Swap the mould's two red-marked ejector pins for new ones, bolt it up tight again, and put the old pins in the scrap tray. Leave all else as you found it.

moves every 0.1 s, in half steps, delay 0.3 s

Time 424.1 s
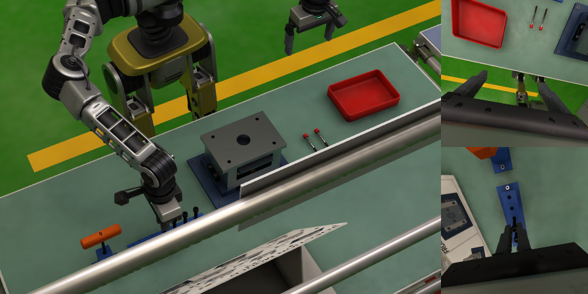C553 R469843451500600499449501586012e417773499 L558815568500600500412500453110e584766635

R500438500500402500500
R502430501500402500500
R502426501500402500500
R503424503500402500500
R506426508500402500500
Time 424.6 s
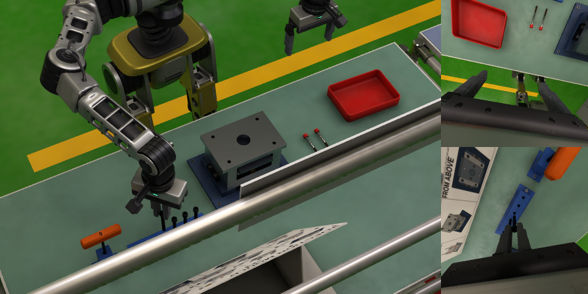C553 R469831451500600500403501526012e417769500 L558815568500600500412500453110e584766635

R518434522500402500500
R529446537499402502500
R540466549499402502500e508480506
R545486558502402501500e509486505
R547496559502402501500e509494502
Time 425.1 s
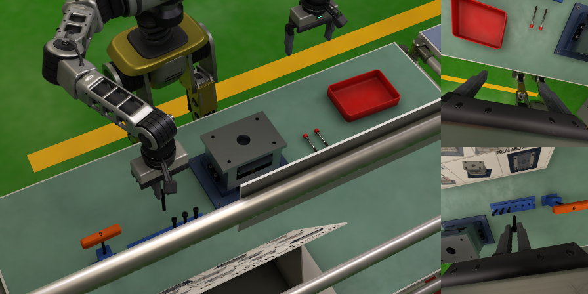C553 R471812453501600500419501441012e418764502 L558815568500600500412500453110e584766635

R547498559500402500500e510498500
R549500561501404498500e516498500
R549502561503404500500
R550500559502402501500
R550500559500402500500
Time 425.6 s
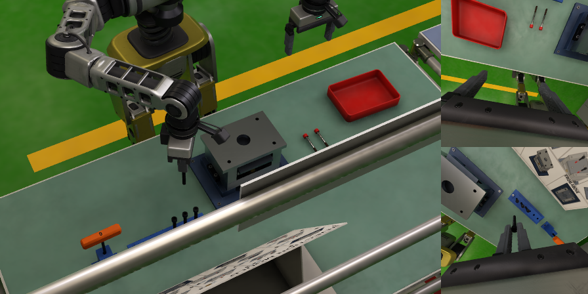C553 R482807467500600499497499400012e420760503 L558815568500600500411500453110e584766635

R549500561500402500500
R547500559501402498500
R547500559501404498500e536498504
R549502561500404500500e539498506
R549500561500402500500e543500507
